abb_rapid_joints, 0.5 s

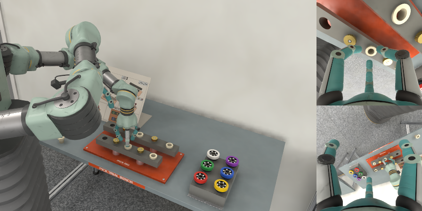R joints 104 11 -75 106 -118 129 143, 383 14 445, 0 0 -100, 0 100 0, 142, tips 0 -82 147, 71 41 147, -71 41 147. L joints 71 48 -91 91 -130 88 53, 507 297 111, 1 0 -100, 84 54 1, 41, tips 0 28 146, 25 -14 147, -25 -14 147. Torso joints 495. Base. Camera 512 -812 971, 10 85 -52, 100 -7 6
T_ROB_R: MoveAbsJ [103.7,10.9,-75.0,106.4,-117.8,128.6,143.3], vmax, fine, tool0;
T_ROB_R: g_MoveTo 142.1;
T_ROB_R: Set_thumb [0.0,-81.8,146.7];
T_ROB_R: Set_index [70.7,40.8,146.7];
T_ROB_R: Set_middle [-70.7,40.8,146.7];
T_ROB_L: MoveAbsJ [70.6,47.6,-91.4,91.5,-130.3,88.4,52.7], vmax, fine, tool0;
T_ROB_L: g_MoveTo 41.0;
T_ROB_L: Set_thumb [0.0,28.3,146.5];
T_ROB_L: Set_index [24.9,-14.3,146.8];
T_ROB_L: Set_middle [-24.9,-13.9,146.9];
Set_torso [495.2];
Set_base [0.0,0.0,0.0];

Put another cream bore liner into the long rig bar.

T_ROB_R: MoveAbsJ [103.7,11.1,-75.0,106.4,-117.8,128.6,143.2], vmax, fine, tool0;
T_ROB_L: MoveAbsJ [67.5,67.4,-91.0,105.7,-129.7,84.4,49.8], vmax, fine, tool0;
T_ROB_L: g_MoveTo 51.4;
T_ROB_L: Set_thumb [0.0,33.4,146.4];
T_ROB_L: Set_index [29.4,-17.1,146.8];
T_ROB_L: Set_middle [-30.0,-17.2,146.9];
Set_base [0.0,-0.1,0.0];
